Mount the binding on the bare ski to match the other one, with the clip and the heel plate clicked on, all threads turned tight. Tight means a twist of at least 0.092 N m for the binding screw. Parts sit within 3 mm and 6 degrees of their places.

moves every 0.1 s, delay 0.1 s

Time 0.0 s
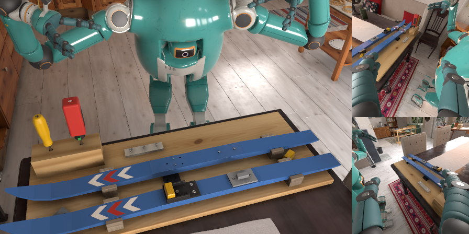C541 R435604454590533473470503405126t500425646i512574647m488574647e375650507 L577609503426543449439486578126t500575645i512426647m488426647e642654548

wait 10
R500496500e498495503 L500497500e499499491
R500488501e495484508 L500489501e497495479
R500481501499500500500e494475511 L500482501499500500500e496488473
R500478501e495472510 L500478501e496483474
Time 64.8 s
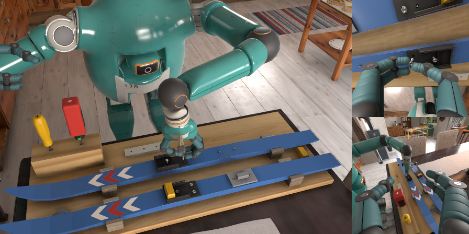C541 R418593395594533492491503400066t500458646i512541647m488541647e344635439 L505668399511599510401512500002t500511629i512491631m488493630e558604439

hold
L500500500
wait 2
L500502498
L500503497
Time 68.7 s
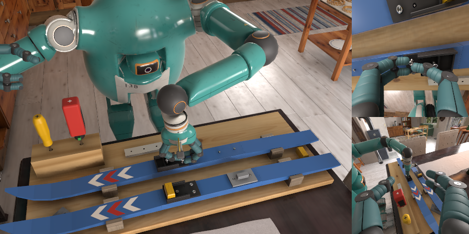C541 R418593395594533492491503400066t500458646i512541647m488541647e344635439 L504672399511599510401511500001t500510629i512491631m488493630e557606438

Lt500504500i500497500m500496500
Lt500504500i500497499m500496500
Lt500504501
Lt500505501
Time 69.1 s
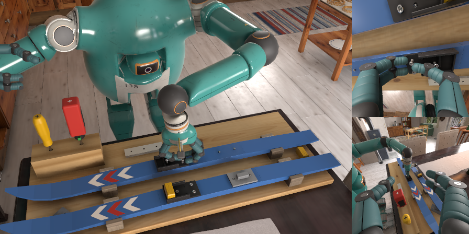C541 R418593395594533492491503400066t500458646i512541647m488541647e344635439 L505672399511599510401511500006t500512627i512487630m488489630e557606438

Lt500505502i500499500
Lt500505502
Lt500505502
Lt500505502
hold
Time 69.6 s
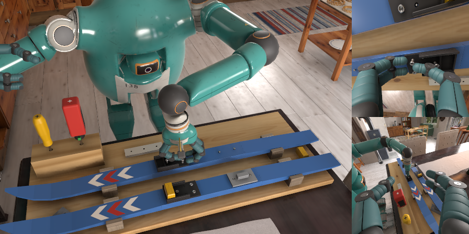C541 R418593395594533492491503400066t500458646i512541647m488541647e344635439 L505672399511599510401511500009t500513627i512486630m488488630e557606438

Lt500506503
hold
R499500500499499500500 Lt500506503
R499500500491497501500 L497497499
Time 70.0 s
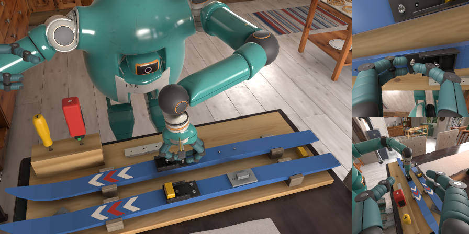C541 R418593395594533492491502400066t500458646i512541647m488541647e344635439 L505672399511599510401511500009t500514628i512486630m488488630e558606438

R500500499483494501500 L498492500t500510502i500496500m500495500
R500500499478492501500 L506490501499499500500t500517503i500491501m500490501
R500500500474491502500 L519490503499498500500t500511501
R501500501471490502500 L534494505499498501500t500502499i500495500
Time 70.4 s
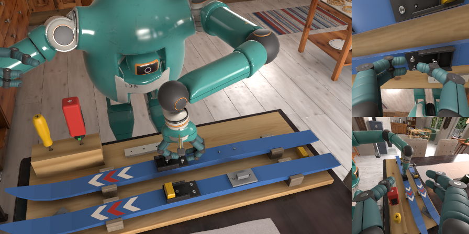C541 R418593395594533493497485401066t500458646i512541647m488541647e346637437 L505670399511599510401511500018t500521630i512484630m488486630e559605439

R501500500468489502500 L546499507499497502500t500496499m500497500
R501500500466489503500 L550502508499497502500t500496499
R500500500465488503500 L550502508498497501500
R500500500463487503500 L550501508498497501500t500499500
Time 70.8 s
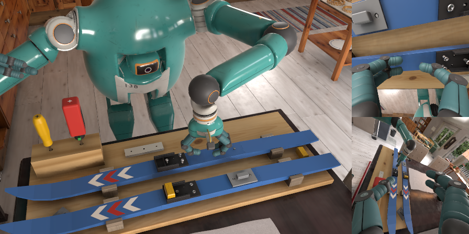C541 R418593395594533492513443419066t500458646i512541647m488541647e351640433 L521668401508599508400509495030t500525630i512478631m488478631e573604448

R500500500461486503500 L551502508499497502500
R501500500460486503500e512505491 L551502508499496502500e527496531
R500500500460486503500e505502497 L550501508499496502500e523495531
R499500500459486503500e501500499 L550501508498497501500e521497531
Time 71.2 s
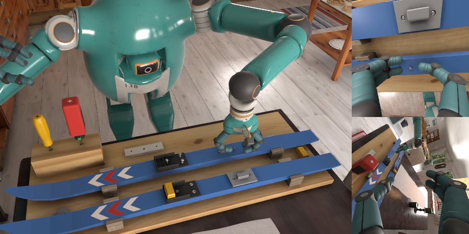C541 R418593395594533492530408475066t500458646i512541647m488541647e357643428 L546669405505600506401506490029t500524630i512478631m488477631e587603461

R500500500459486503500e500500500 L550502509498497501500e518498530
R500500500460486503500e501500499 L550502509499497502500
R500500500461486503500e500499500 L551501508499497502500
R500501500462486503500e500500500 L550502508498497501500
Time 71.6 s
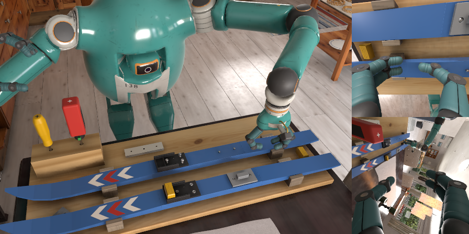C541 R418593395594533492533414539066t500458646i512541647m488541647e357643428 L568669408502600504401502485029t500524630i512478631m488477631e596602475

R500500500463487503500e498499501 L548501508498497501500
R500500500465488502500e501501499 L542502507499497501500
R500500500467489502500e499500501 L535502505499497501500
R500500500470490502500 L522506503
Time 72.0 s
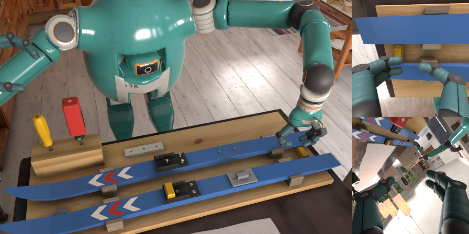C541 R418593395594533492525446580066t500458646i512541647m488541647e358643428 L587670411500600501402500481029t500524630i512478631m488477631e600602484

R500500500472490502500e504501497 L510508502
R500500500475491502500e497499502 L503506500
R500500500480493502500e495498504 L500502500
R500500500489496501500
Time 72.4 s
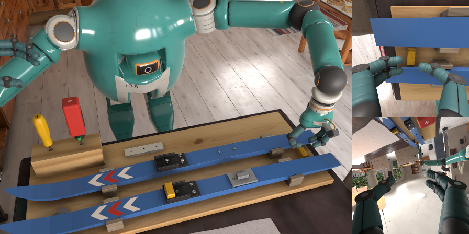C541 R418593395594533492511492599066t500458646i512541647m488541647e357643428 L596673412499600501402499479029t500524630i512478631m488477631e600603485

hold
hold
hold
hold
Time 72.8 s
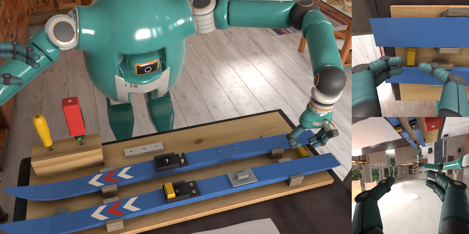C541 R418593395594533493507502600066t500458646i512541647m488541647e357643428 L595673412499600501402499479029t500524630i512478631m488477631e600603485

hold
R503500501499499501500
R507499502499498502500
R511499503499497503500
R515499504498496505500
R518500505497495507500
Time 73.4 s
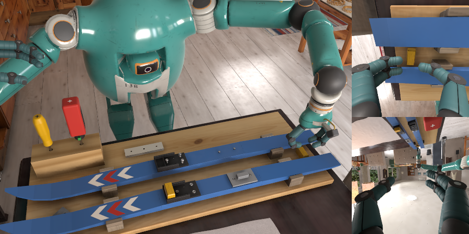C541 R421593396593536495504503600066t500458646i512541647m488541647e358642427 L595673412499600501402499479029t500524630i512478631m488477631e600603485

R521500506497494508500
R524501507496494509500e502481491
R525502509496494510500e502478491
R524504510496493512500e504476490
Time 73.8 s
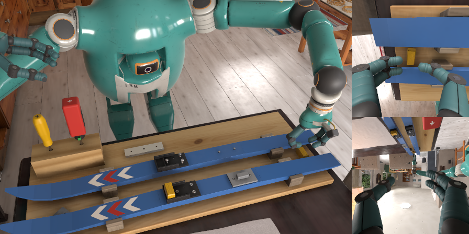C541 R430593398588547500495508600066t500458646i512541647m488541647e359634423 L595673412499600501402499479029t500524630i512478631m488477631e600603485

R523505510496493513500e504474491
R522507511495493513500e503473493
R520509511495493514500e503472494
R517511510496494515500e503471495
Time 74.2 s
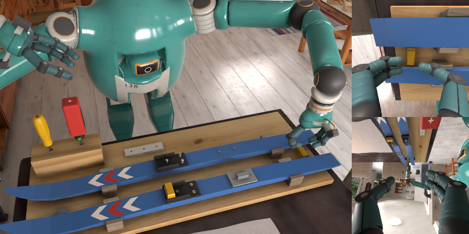C541 R440596403577564505483512598066t500458646i512541647m488541647e361623419 L595672412499600501402499479029t500524630i512478631m488477631e600603485

R513512509496496515500e501470498
R508513508496497515500e500471500
R504514506497497514500e499473502
R501514505497498514500e498472504
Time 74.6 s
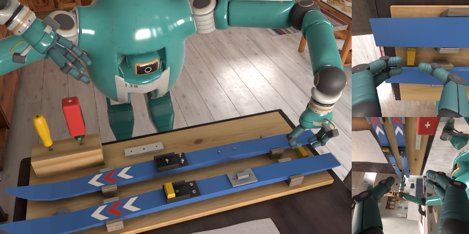C541 R446602407559580506473513595066t500458646i512541647m488541647e362610417 L595673412499600501402499479029t500524630i512478631m488477631e600603485

R497514504497499514500e497473506 Le501500500
R494514503498500513500e496478507
R491513502499500511500e496480508
R489512501500501511500e494479510
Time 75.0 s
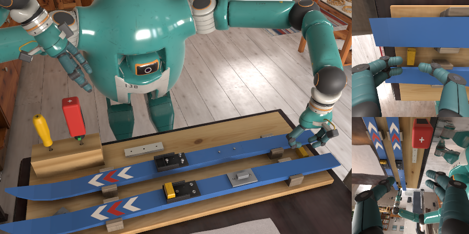C541 R444608409541591504469510595066t500458646i512541647m488541647e361599420 L595673412499600501402499479029t500524630i512478631m488477631e600603485

R488511501500502510500e494482510
R488509501500502508500e494485510
R487509501500502507500e494488510
R487508500501502507500e496489508
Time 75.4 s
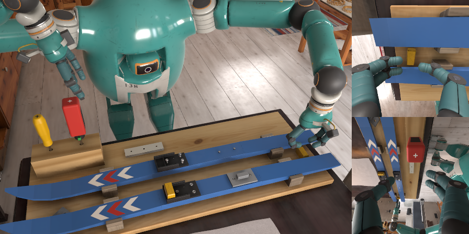C541 R439613409527596503470505595066t500458646i512541647m488541647e358591424 L595673412499600501402499479029t500524630i512478631m488477631e600602485

R489507501501501506500e495491508
R491505501501501504500e496493507
R492504501501502503500e497496505
R494503500e497496505
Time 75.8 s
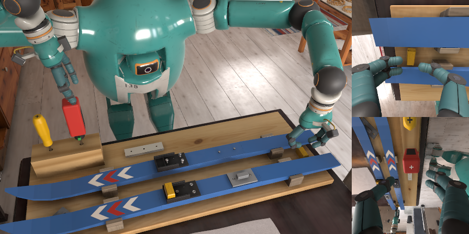C541 R434617409519598504472501596066t500458646i512541647m488541647e356587428 L595673412499600501402499479029t500524630i512478631m488477631e600603485

R496502500500501502500
hold
hold
R500500500
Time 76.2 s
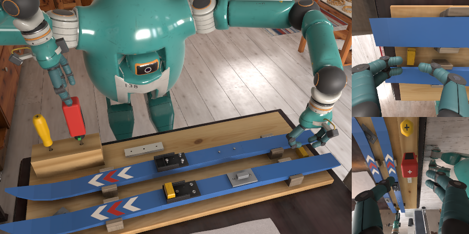C541 R432617410516599504474500597066t500458646i512541647m488541647e356585429 L595673412499600501402499479029t500524630i512478631m488477631e600603485

hold
hold
R499512500
R498524500
R499530500500499499500
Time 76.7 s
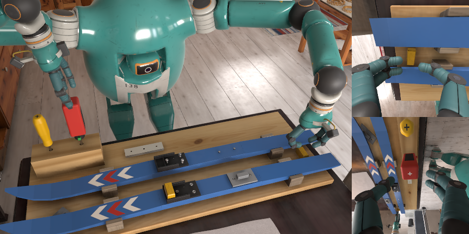C541 R431621410516599504474500597066t500458646i512541647m488541647e355586429 L595673412499600501402499479029t500524630i512478631m488477631e600603485

R500531500
R500531500
R500529501
R499523501
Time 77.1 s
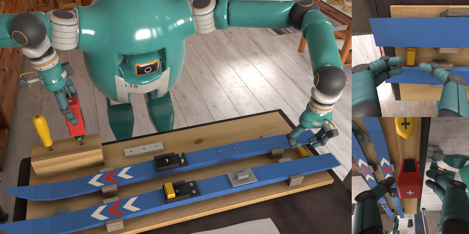C541 R431635409517598504473500596066t500458646i512541647m488541647e352590431 L595673412499600501402499479029t500524630i512478631m488477631e600603485

R499516500
R500507500
hold
hold
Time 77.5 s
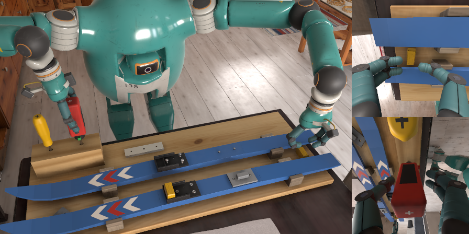C541 R431640410517598504473500596066t500458646i512541647m488541647e351591431 L595673412499600501402499479029t500524630i512478631m488477631e600603485

R500500500
Rt500504500i500496500m500496500
Rt500505500i500495500m500495500
Rt500505500i500495500m500495500
Rt500505500i500495500m500495500
Rt500505500i500495500m500495500
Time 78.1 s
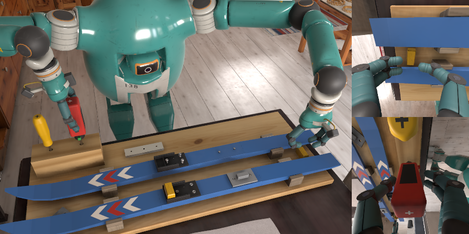C541 R431641410517598504473500596058t500462646i512537647m488537647e351591431 L595673412499600501402499479029t500524630i512478631m488477631e600603485

Rt500505500i500495500m500495500
Rt500505500i500495500m500495500
Rt500505500i500495500m500495500
Rt500505500i500495500m500495500
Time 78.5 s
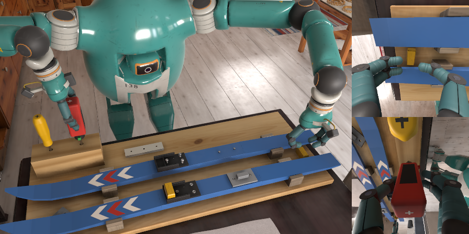C541 R431641410517598504473500596045t500468646i512530647m488530647e351591431 L595673412499600501402499479029t500524630i512478631m488477631e600603485

Rt500500499i500495500m500495500
Rt500499500i500494500m500495500
Rt500508499i500495499m500495499
Rt500524493i500486496m500486496
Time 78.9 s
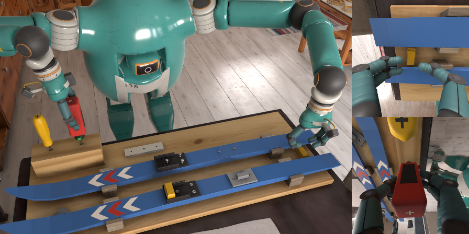C541 R431641410517598504473500596040t500469646i512525647m488525647e351591431 L595673412499600501402499479029t500524630i512478631m488477631e600603485

Rt500536484i500477491m500477491
Rt500537482i500472489m500473489
Rt500537482i500471488m500471488
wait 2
R500484500
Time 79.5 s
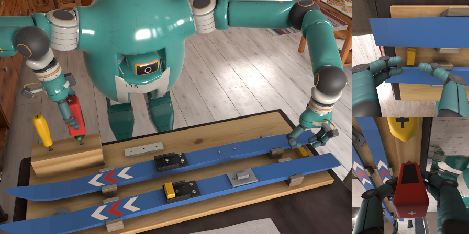C541 R431641409517598504473500596035t500473645i512525647m488525647e351591431 L595673412499600501402499479029t500524630i512478631m488477631e600603485

R500469500e504490500
R501462500e505488499
R503462499
R515471496
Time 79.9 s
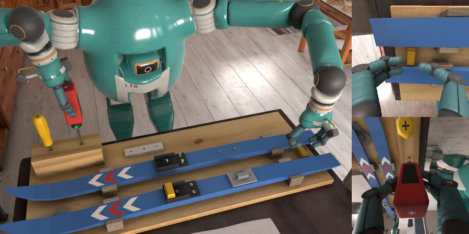C541 R431630410517598504473500596035t500473645i512525647m488525647e352588431 L595672412499600501402499479029t500524630i512478631m488477631e600602485

R529483493
R541493492
R548498491e544497469
R550500490e546495473
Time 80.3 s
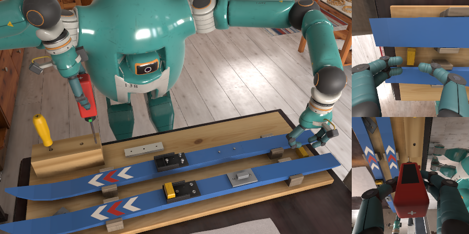C541 R445621406517598505473500596035t500473645i512525647m488525647e364587421 L595673412499600501402499479029t500524630i512478631m488477631e600602485

R551500490499501500500
R550500491
R550500491
R550500490e549497488
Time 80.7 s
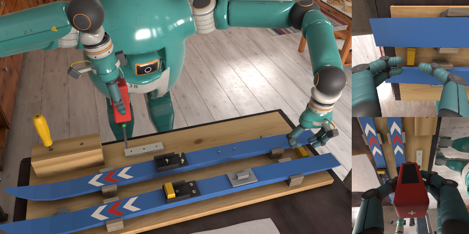C541 R468622402516599504474500596035t500473645i512525647m488525647e385586409 L595673412499600501402499479029t500524630i512478631m488477631e600602485

R549500490e549496492
R544499492e543499495
R536500493e535499498
R522505495
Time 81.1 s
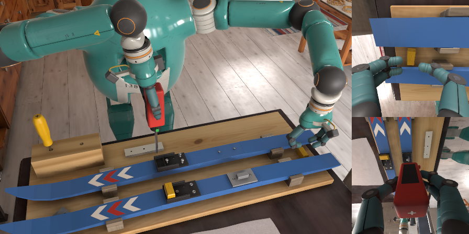C541 R489622397516599504474500596035t500473645i512525647m488525647e406585405 L595673412499600501402499479029t500524630i512478631m488477631e600603485

R510509498
R502507500
hold
hold
